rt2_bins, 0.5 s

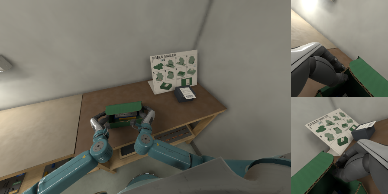R 472 -96 111, 90 27 -33, 29 -96 1, 0, tips 15 41 124, 19 56 126, 4 55 125. L 496 109 111, 82 -47 -33, -50 -87 0, 0, tips 15 -36 124, 22 -49 125, 5 -50 125. Base. Head -16 47. Camera 129 -22 586, 66 -19 -73, -27 -96 0

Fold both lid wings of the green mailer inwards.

0 127 128 127 129 126 129 254 128 128 128 128 128 128 128 128 128 126 126 127 127 126 128 254 127 142 133 129 117 132 128 125 130 128 128 128 128 128
